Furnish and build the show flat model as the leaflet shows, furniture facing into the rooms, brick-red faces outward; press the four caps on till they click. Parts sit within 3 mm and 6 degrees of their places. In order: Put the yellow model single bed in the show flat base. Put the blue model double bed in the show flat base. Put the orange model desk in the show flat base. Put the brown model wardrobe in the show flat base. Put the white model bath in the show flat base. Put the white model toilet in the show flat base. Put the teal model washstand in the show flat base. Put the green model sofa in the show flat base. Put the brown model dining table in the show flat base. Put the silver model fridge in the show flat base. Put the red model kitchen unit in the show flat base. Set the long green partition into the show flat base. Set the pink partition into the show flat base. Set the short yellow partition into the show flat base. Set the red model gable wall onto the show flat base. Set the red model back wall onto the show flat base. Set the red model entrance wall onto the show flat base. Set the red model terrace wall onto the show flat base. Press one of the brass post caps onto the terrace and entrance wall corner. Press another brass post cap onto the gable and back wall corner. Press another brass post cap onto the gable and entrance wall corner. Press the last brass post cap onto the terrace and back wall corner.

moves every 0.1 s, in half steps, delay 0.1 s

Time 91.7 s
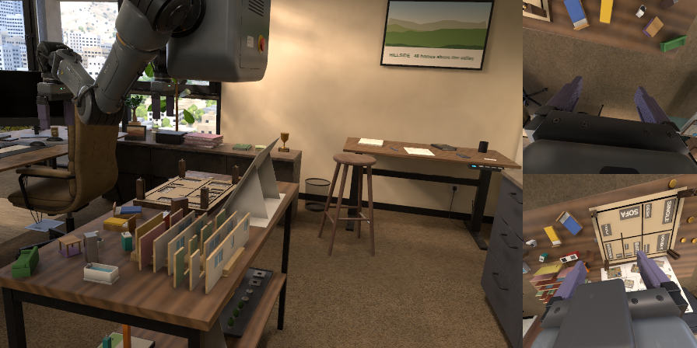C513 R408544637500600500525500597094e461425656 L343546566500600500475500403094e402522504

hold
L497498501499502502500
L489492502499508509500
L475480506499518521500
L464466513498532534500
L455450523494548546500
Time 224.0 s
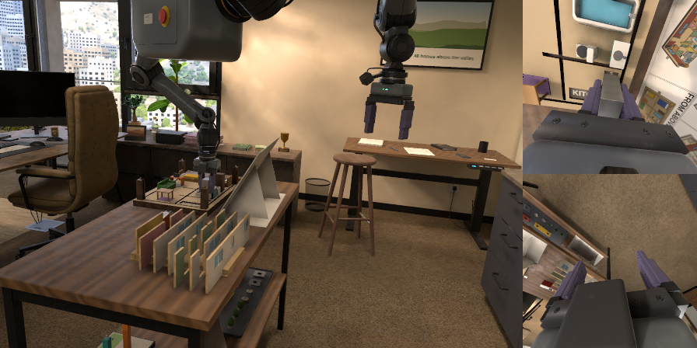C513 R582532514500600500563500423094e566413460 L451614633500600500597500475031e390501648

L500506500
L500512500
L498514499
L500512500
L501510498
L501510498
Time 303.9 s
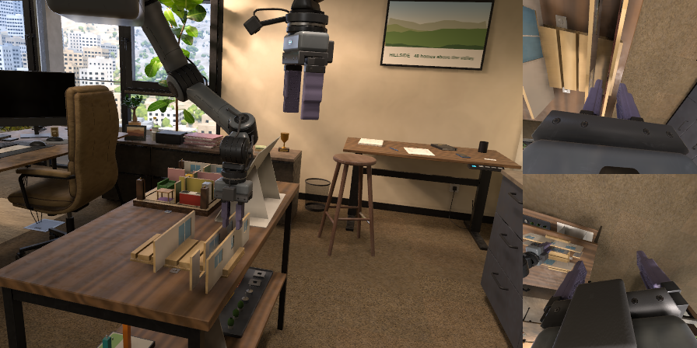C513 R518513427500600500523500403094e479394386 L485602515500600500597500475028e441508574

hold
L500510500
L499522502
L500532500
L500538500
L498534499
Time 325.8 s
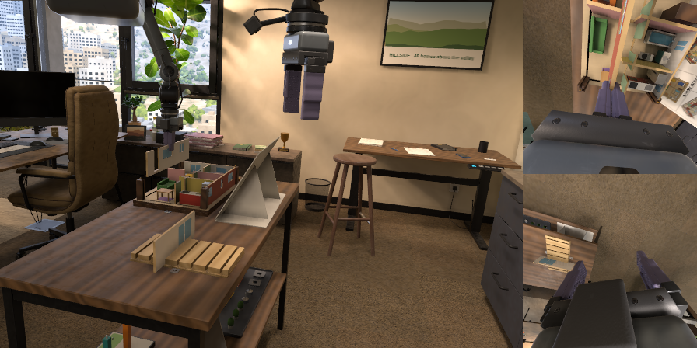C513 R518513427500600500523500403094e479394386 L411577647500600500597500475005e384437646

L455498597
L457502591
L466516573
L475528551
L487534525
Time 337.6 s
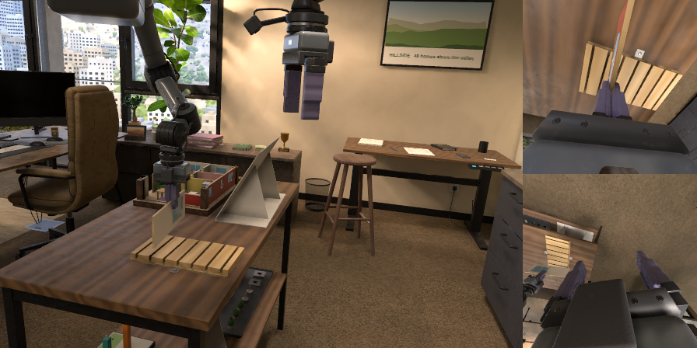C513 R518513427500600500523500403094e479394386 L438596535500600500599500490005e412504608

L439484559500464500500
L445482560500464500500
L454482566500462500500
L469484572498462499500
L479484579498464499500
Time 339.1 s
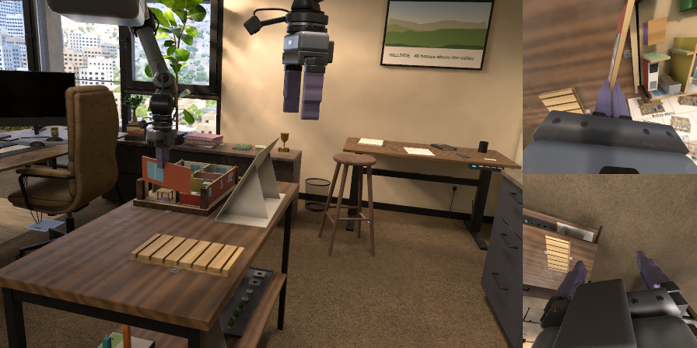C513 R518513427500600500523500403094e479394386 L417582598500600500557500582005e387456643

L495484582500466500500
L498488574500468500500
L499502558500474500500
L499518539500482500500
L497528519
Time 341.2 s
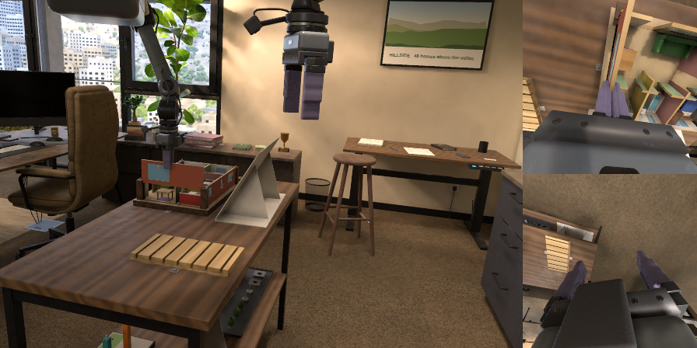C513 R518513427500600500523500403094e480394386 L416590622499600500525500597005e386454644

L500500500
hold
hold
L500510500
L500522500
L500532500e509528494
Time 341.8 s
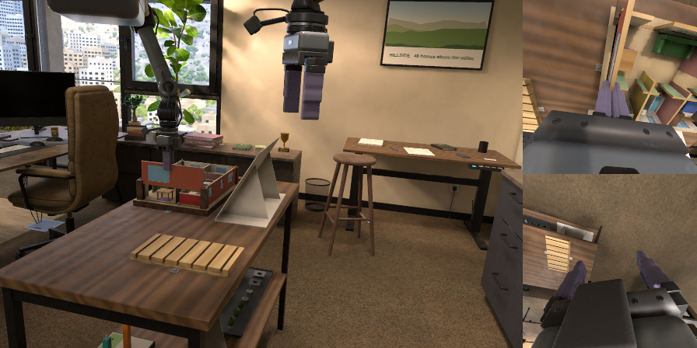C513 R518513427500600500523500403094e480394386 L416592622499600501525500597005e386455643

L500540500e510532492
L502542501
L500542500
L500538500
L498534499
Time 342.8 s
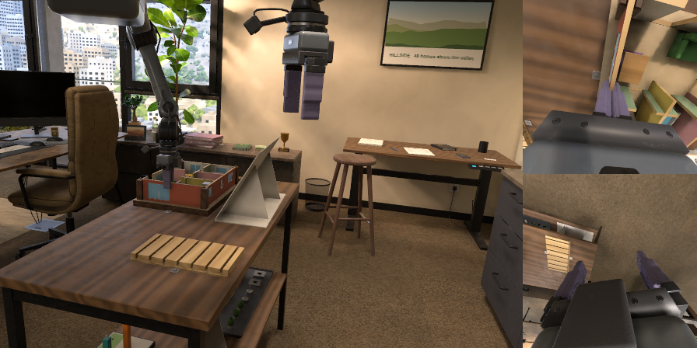C513 R518513427500600500523500403094e479394386 L416609621499600501524500597005e389470638

L500504500
L500502500
hold
hold
L500502500500500500514
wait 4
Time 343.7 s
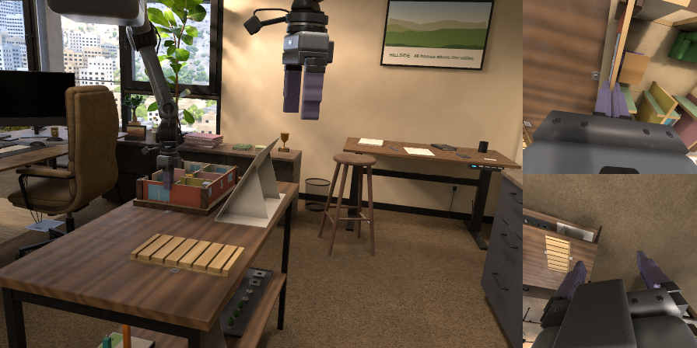C513 R518513427500600500523500403094e479394386 L416610622500600500525500597009e389471638

hold
L500492500
L500476500
L501458503500502500500
L501442503
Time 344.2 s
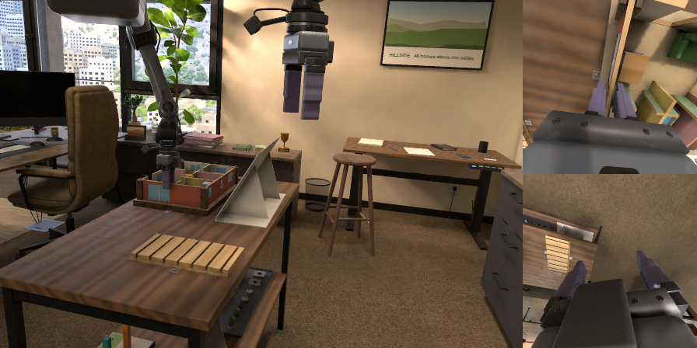C513 R518513427500600500523500403094e479394386 L416607621500600500525500597019e389469639

L500442504500508500500
L499458509498518499500
L501476517498530499500
L499488523500542500500
L500494526500550500500
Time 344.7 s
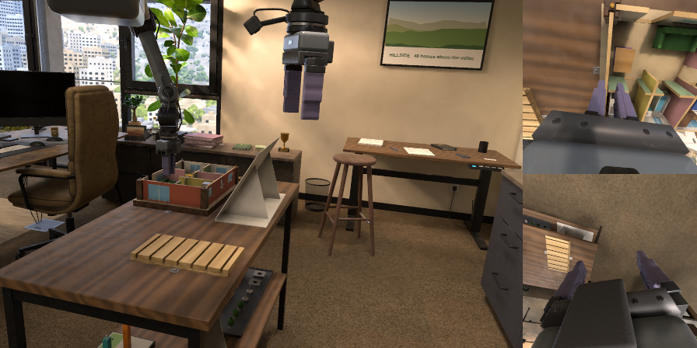C513 R518513427500600500523500403094e479394386 L416595624500600500538500593019e387458643

L501496529500554500500
L501496532500556500500
L501496532500556500500
L501496532500556500500
L501496532500558500500
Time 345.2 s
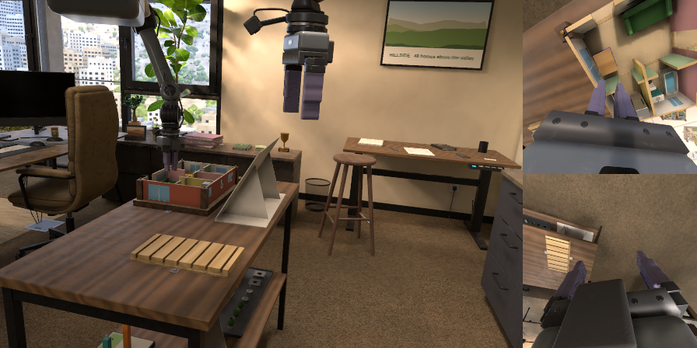C513 R518513427500600500523500403094e479394386 L416594632500600500578500562019e388455644

L501496532500558500500
L500496531500556500500
L499496532500556500500
L500494531500556500500
L501494532500558500500
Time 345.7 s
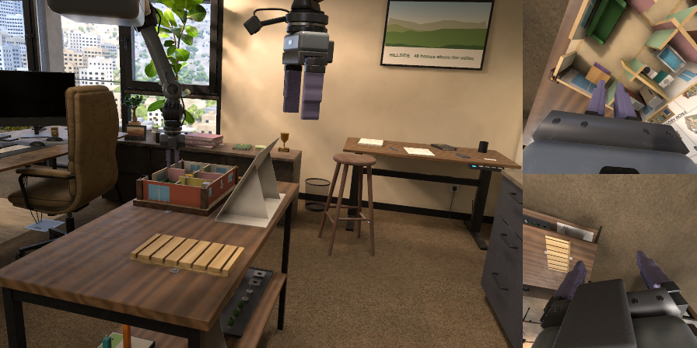C513 R518513427500600500523500403094e479394386 L416593640500600500599500512019e388453644

L501496532500558500500
L501496532500556500500
L501496532500556500500
L501496532500558500500
L500496531500556500500
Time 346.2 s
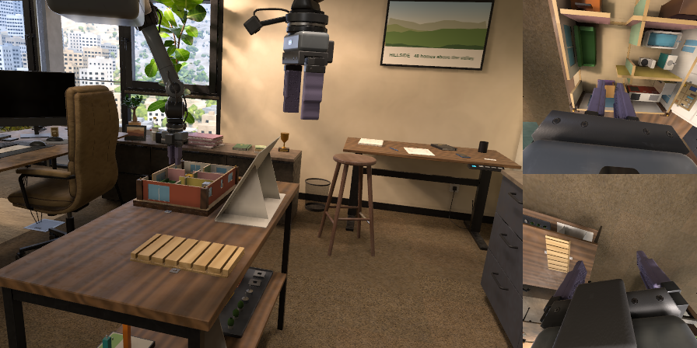C513 R518513427500600500523500403094e479394386 L417591649500600500591500459019e389452645

L500496531500556500500
L500494531501558498500
L501494529501558498500
L501496532500556500500
L501496532500556500500
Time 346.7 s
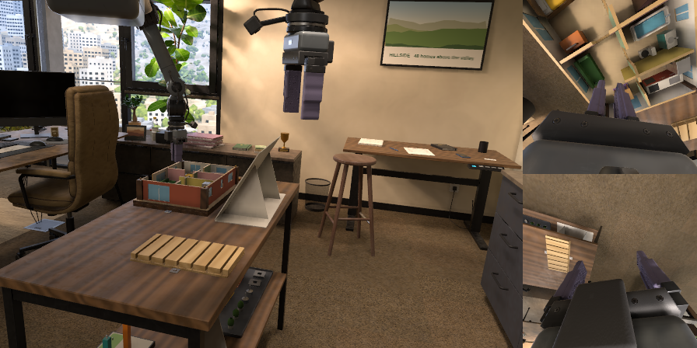C513 R518513427500600500523500403094e479394386 L417590658500600500556500417019e389451645

L501496532500556500500
L500496531500558500500
L501496529500558500500
L500496531500556500500
L501496532500554500500
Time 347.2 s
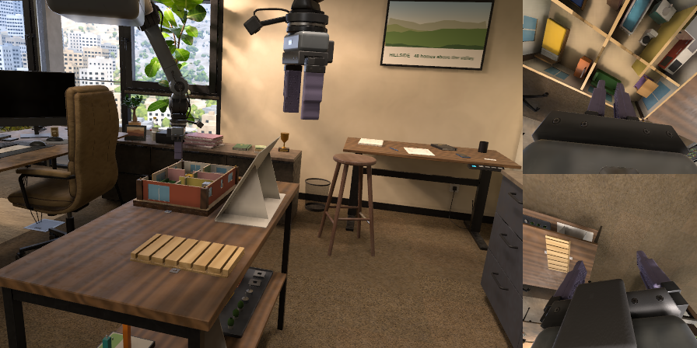C513 R518513427500600500523500403094e479394386 L417589666500600500505500400019e390452645

L502498527500548500500
L502502520500540500500
L499512513500528500500
L499526509500516500500
L501526503
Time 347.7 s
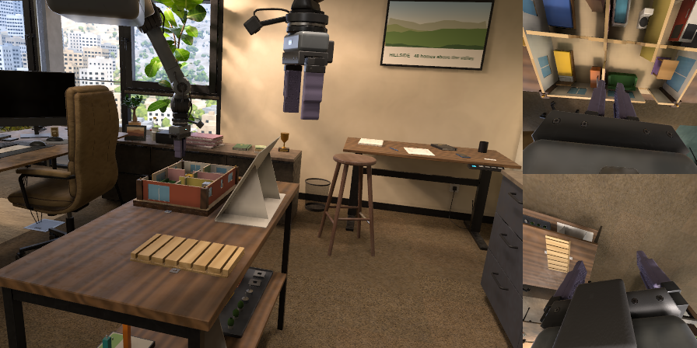C513 R518513427500600500523500403094e479394386 L417590673500600499465499406019e392454645

L500512500
L499502502502500501500
hold
hold
B502504502
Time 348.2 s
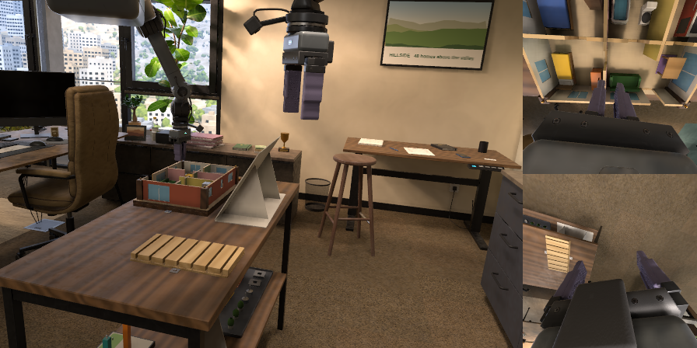C513 R518513427500600500523500403094e479394386 L417593673500600500462500408019e393458644

B506514507
B511528515
B515540522
B518549527
B520552529
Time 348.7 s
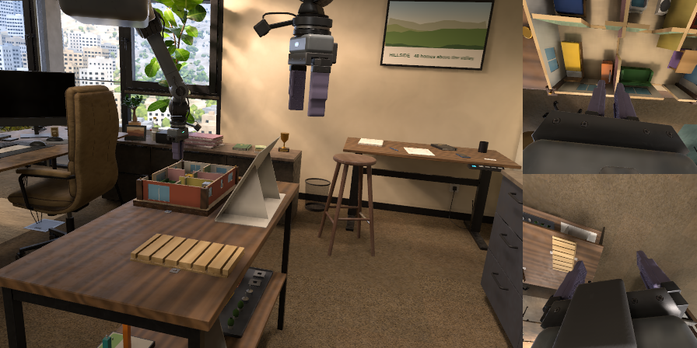C513 R522513443500600500527500404094e486394400 L412593685500600500466500406019e389458655

B519551528
B517545525
B515534519
B511519512
hold
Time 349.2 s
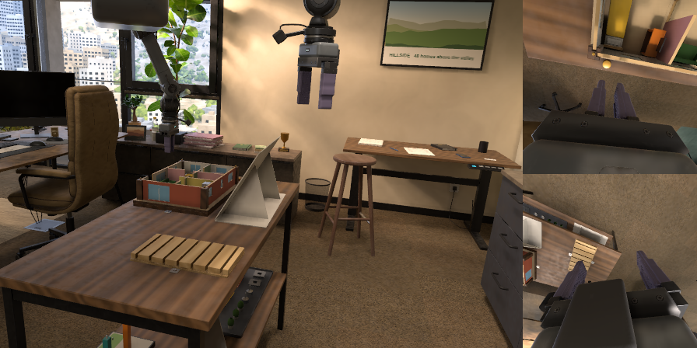C513 R530513483500600500536500407094e498394436 L396593713500600500475500403019e377458679

hold
hold
hold
hold
hold
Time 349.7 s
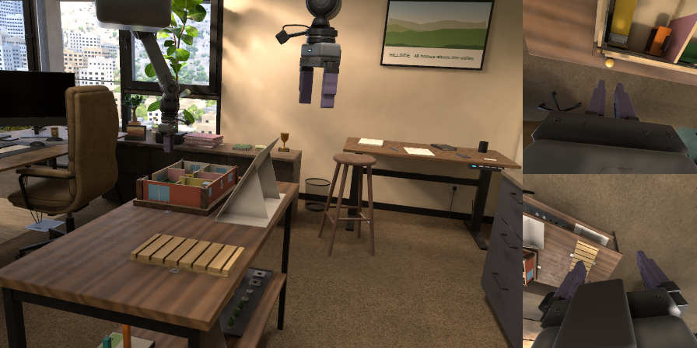C513 R531513485500600500537500407094e500394438 L396593713500600500476500403019e377458681

R500502500 L500502500
R500512500e500512500 L500512500e500512500
R500528500e500528500 L500528500e500528500
R500540500e500540500 L498540499e500540500
R500544500e502542501 L500544500e500544500
R500540500e500540500 L500540500e500540500
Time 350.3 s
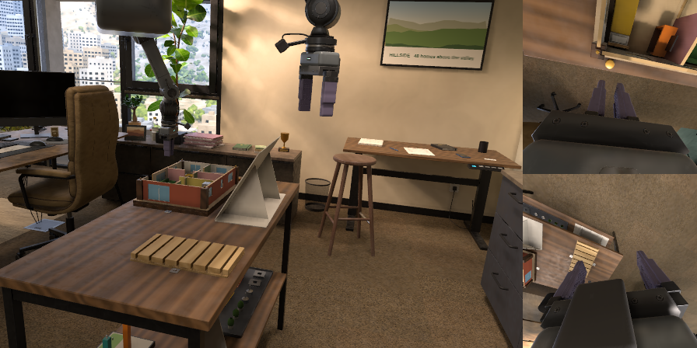C513 R531517485500600500537500407094e500399438 L396597713500600500476500403019e377463681

R500526500e497530498 L500526500e499526502
hold
hold
hold
hold
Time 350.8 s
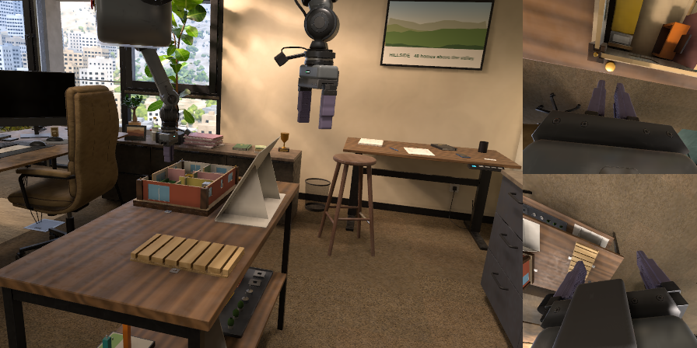C513 R532524485500600500537500407094e500405438 L396604714500600500476500403019e377469681

L500502500
L502506501499500497530
L504518500498500489500
L507534500496500481500
L508550498493500477500
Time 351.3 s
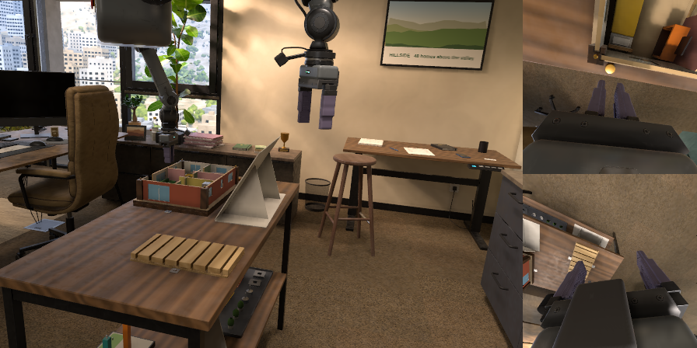C513 R532524485500600500537500407094e500405438 L396606714503600499476500403019e377471680

L508554498494500475500
L506544499495500478500
L503528499498500485500
L502512501500500493500
hold
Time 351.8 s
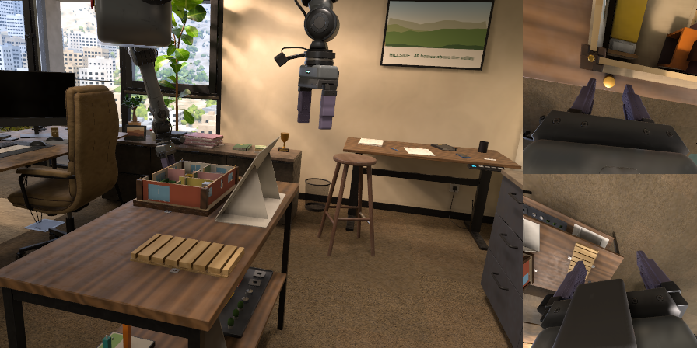C513 R532524485500600500537500407094e500405438 L398618713523597494476500403049e379485674

L499500502
hold
hold
L503510499
L506520499
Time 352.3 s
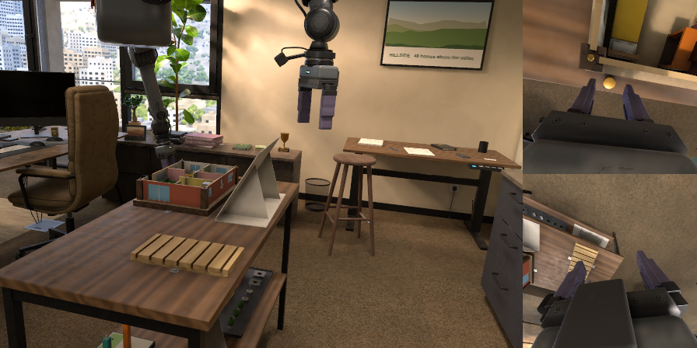C513 R532524485500600500537500407094e500405438 L398619713523597494476500403049e379485674

L507532497498500499500
L503538499
L503536499
L503526499
L502514501
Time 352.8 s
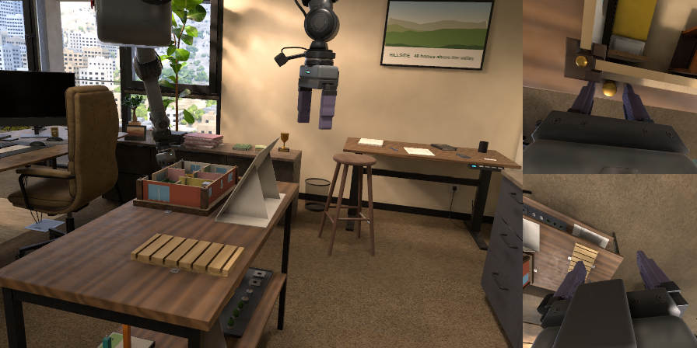C513 R532524485500600500537500407094e500405438 L399627713524597493476499403049e385498667

hold
hold
L500500500501502498460
L500500500500502500460
L498500499500500500460
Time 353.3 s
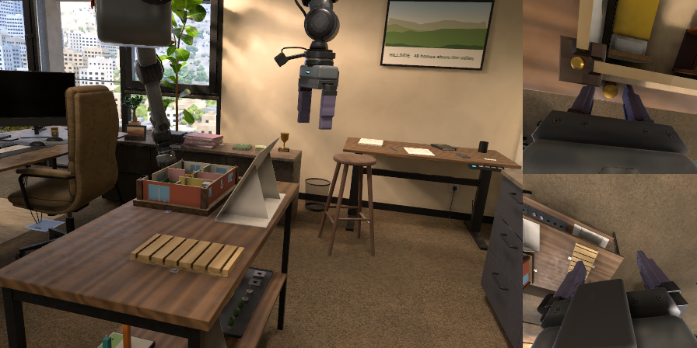C513 R532524485500600500537500407094e500405438 L399628713524597494475500403049e388501665

L500500500500500500460
L498500499500500500469
hold
L500498500
L499486502
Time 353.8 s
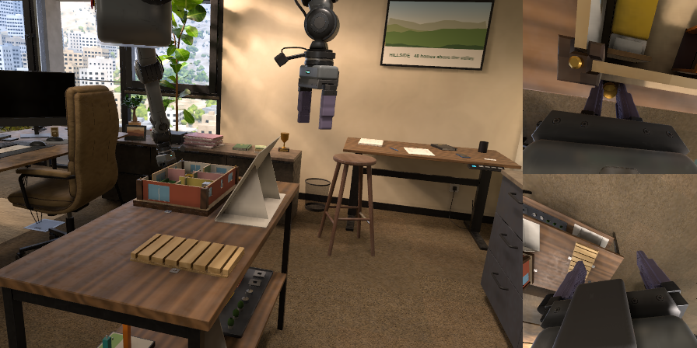C513 R532524485500600500537500407094e500405438 L399628713524597494475500403026e387501665

L499472502
L498462503
L500462500
L503476499
L501492498
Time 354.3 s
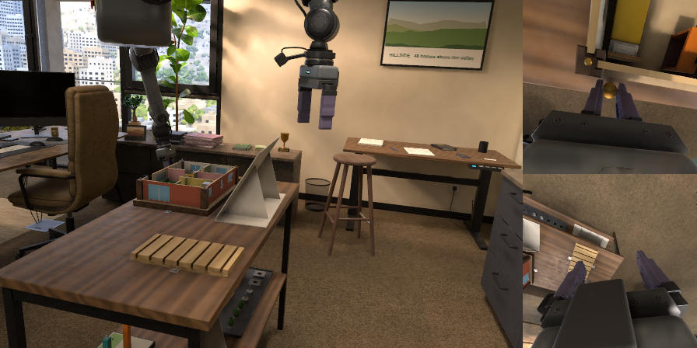C513 R532524485500600500537500407094e500405438 L399620713524597494475500403026e380489672

hold
hold
L499484502
L500464500
L498438503
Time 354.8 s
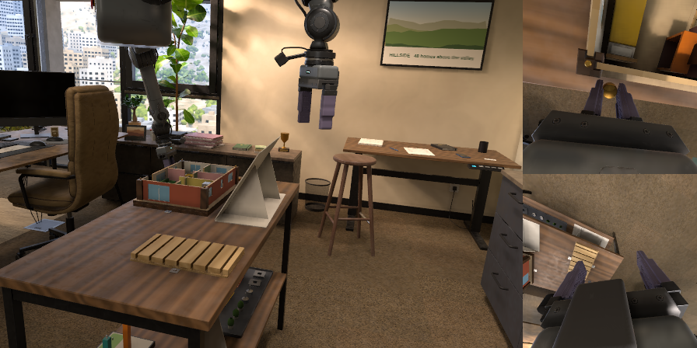C513 R532524485500600500537500407094e500405438 L399618713524597494475500403026e379486674

L500422500
L504422493
L510436480498504499500
L523460456498510499500
L534480431500514500500
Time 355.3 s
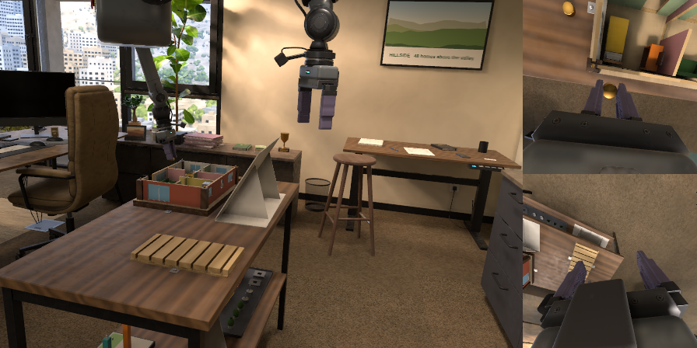C513 R532524485500600500537500407094e500405438 L401599710524597493473500404026e372465680

L541490412500518500500
L540492402500520500500
L525492397500522500500
L506492393497522501500
L485492393497522501500
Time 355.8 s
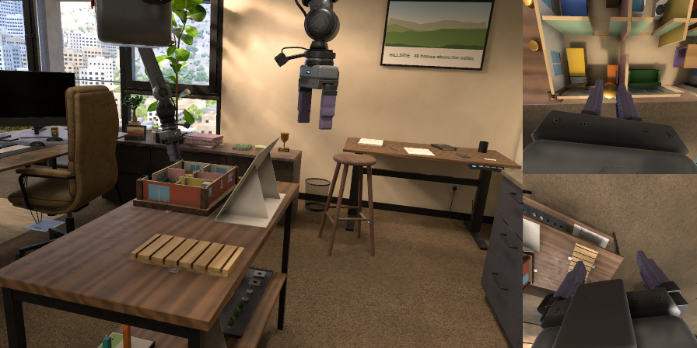C513 R532524485500600500537500407094e500405438 L410597684522597489456500410026e370458681

L471490396500522500500
L461492397500520500500
L457492400498520499500
L456492401498520499500
L454492400500520500500
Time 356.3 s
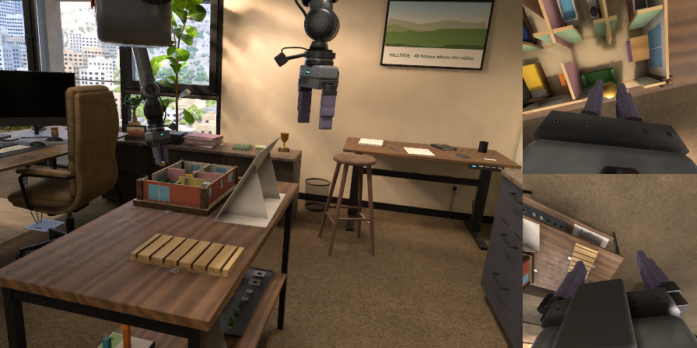C513 R532524485500600500537500407094e500405438 L400594656519597485439500421026e368455681

L455492398500520500500
L458494405500518500500
L464502423500516500500
L474514441498512499500
L485524464498506499500
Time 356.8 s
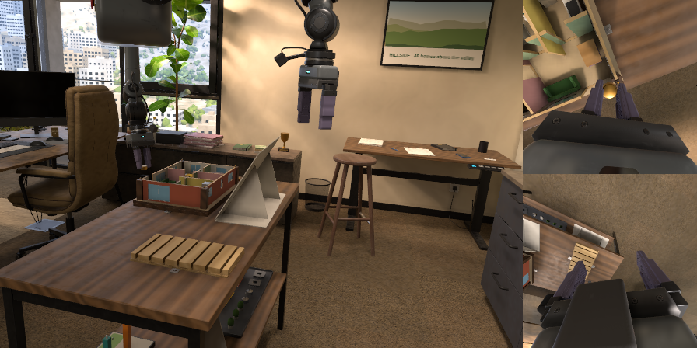C513 R532524485500600500537500407094e500405438 L389594631517597482426500432026e366458680

L492526486500504500500
L498518496
L500508500
hold
hold
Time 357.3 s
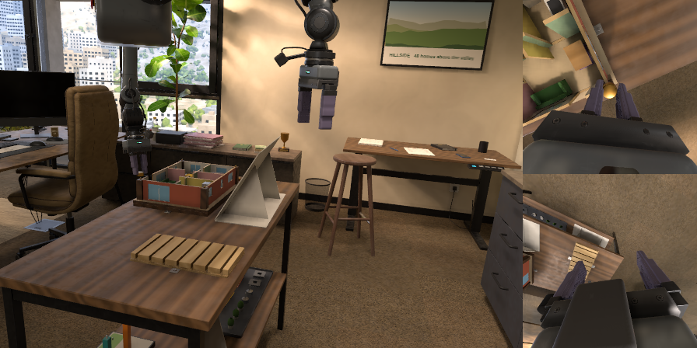C513 R532524485500600500537500407094e500405438 L388598628517597481425500434026e366465678

hold
L500504500
L500510500
L500512500
L500510500
L500508500
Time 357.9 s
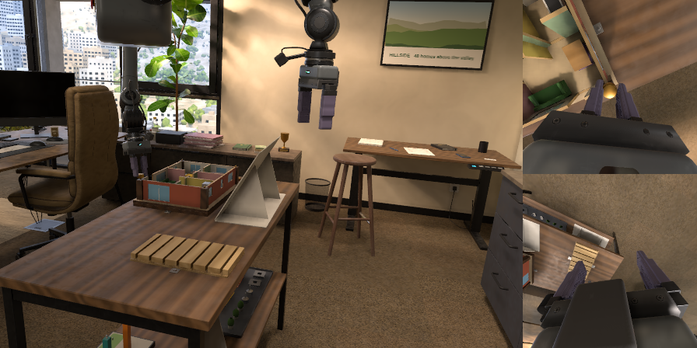C513 R532524485500600500537500407094e500405438 L388600628517597481425500434026e366466678

L500508500
hold
hold
hold
L500504500
L500510500
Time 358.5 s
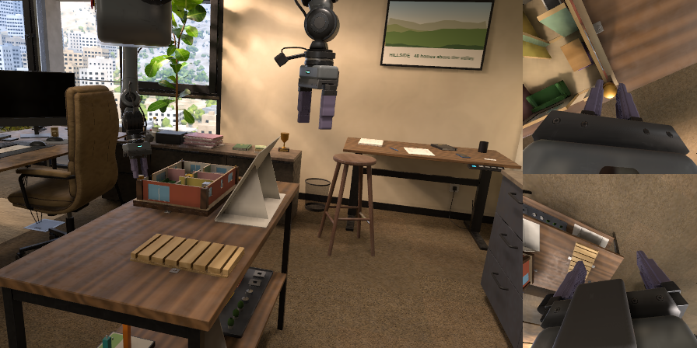C513 R532524485500600500537500407094e500405438 L388602628517597481425500434026e366468677

L500512500
L500512500
L500514500
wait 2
L500506500
L500498500
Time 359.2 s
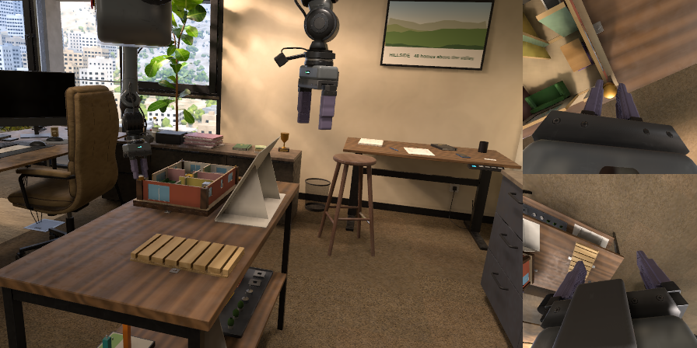C513 R531524485500600500537500407094e500405438 L388602628517597481425500434026e366468677

L500496500502500501500
L500494500
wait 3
L500496500
R500502500 L500498500500500500514
hold
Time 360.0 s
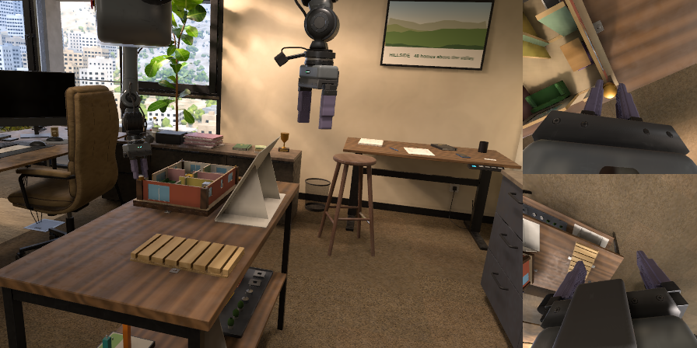C513 R532524485500600500537500407094e500405438 L388602628516597482425500434026e366468677

hold
hold
hold
L499500502
L499500502
L500486500
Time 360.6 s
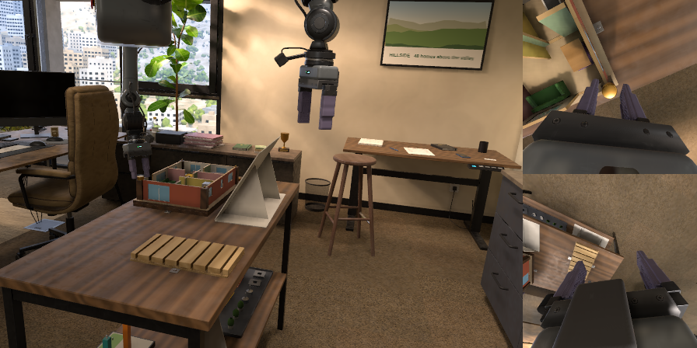C513 R532524485500600500537500407094e500405438 L388602628516597482425500434040e366468677

L501468503
L505454508500498500500
L514450516
L529464533500494500500
L545482552500490500500
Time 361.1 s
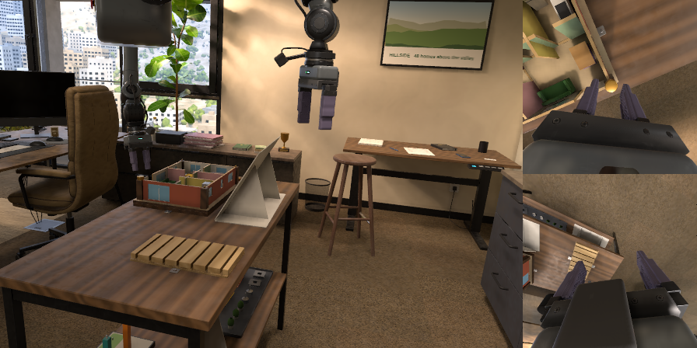C513 R532524485500600500537500407094e500406438 L389594629516597482425500433040e366460679

L558494565500488500500
L566500575500486500500
L569502579500486500500
L570504580500486500500
L571504578500486500500
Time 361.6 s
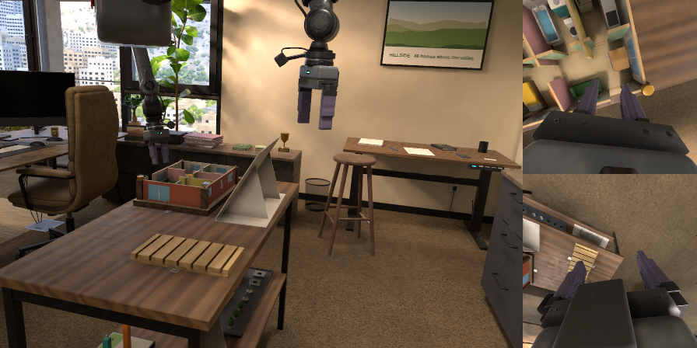C513 R532524485500600500537500407094e500406438 L405591648518597484434500425040e368455681

L570502577500486500500
L569502579500486500500
L570502577500486500500
L570502577500486500500
L567502578500486500500
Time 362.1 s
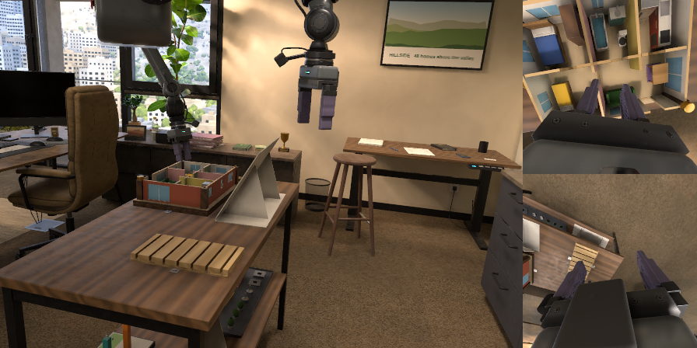C513 R532524485500600500537500407094e500405438 L422592667520597486443500418040e372459682

L569502579500484500500
L569504579500486500500
L570504577500486500500
L566502575502486501500
L558506565502488501500
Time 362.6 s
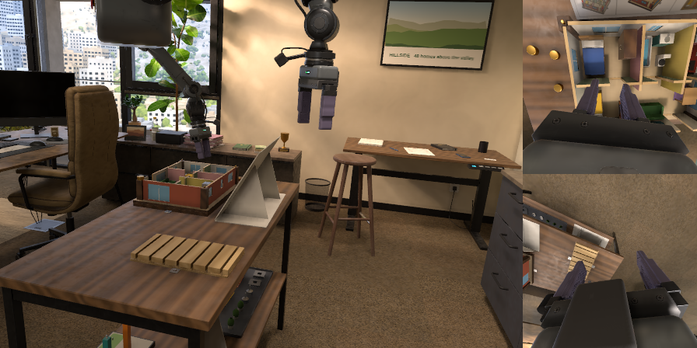C513 R532524485500600500537500407094e500405438 L441592689522597488455499411040e380470681

L547512553500490500500e550530496
L529522533500494500500
L513528517
L502520504
hold
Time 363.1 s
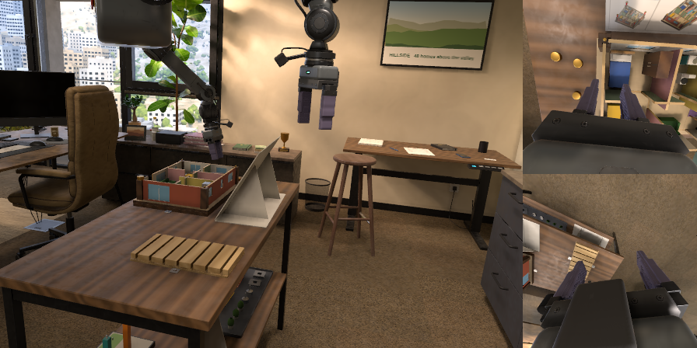C513 R532524485500600500537500407094e500406438 L454596703523597490463499407040e392478680

L501500503
hold
hold
R500502500
R500506500
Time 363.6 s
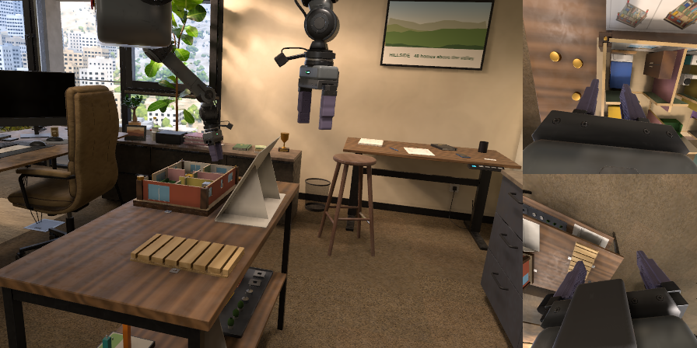C513 R532524485500600500537500407094e500406438 L454598703523597490463499407040e392479680

R500510500e500510500 L500498500e491502504
R500516500e498516499 Le488504504
R497520501e498520499 Le489506507
R500522500e500522500 Le489506507
R500526500e500528500 Le487508506
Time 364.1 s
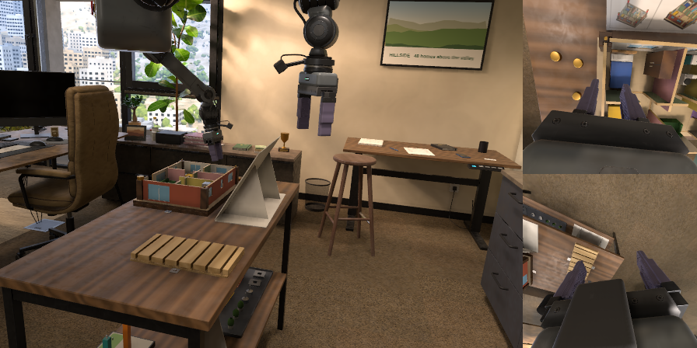C513 R531529485500600500537500407094e500409438 L454598703523597491463500407040e391480680

R500530500e500530500 Le486508508
R500534500e500534500 Le484510507
R500536500e500536500 Le484512507
R500538500e500538500 Le484514507
R500540500e500542500 Le484514507
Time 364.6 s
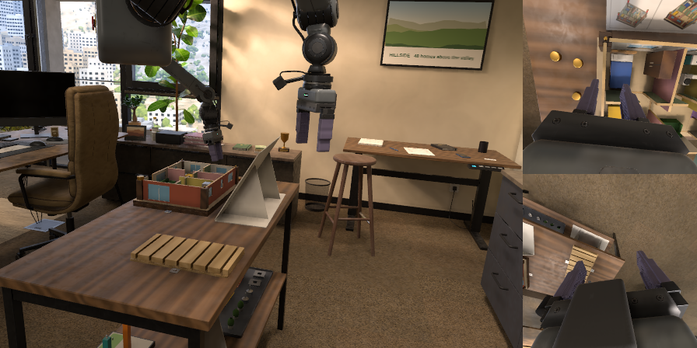C513 R531538485500600500537500407094e500418438 L454598703523597491463500407040e387483682

R500542500e500542500 Le484516507
R500542500e500544500 Le483516504
R500544500e500544500 Le485516505
R500544500e500544500 Le486518503
R500544500e500544500 Le485520502
